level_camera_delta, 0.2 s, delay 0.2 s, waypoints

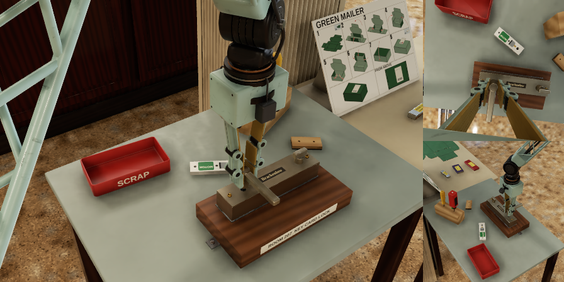R 67 639 685, 1 100 1, 83 -1 56, 22. Base. Camera 778, 0 63 78, 100 0 0

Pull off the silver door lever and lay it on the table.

R507480506499500501478 B500501500
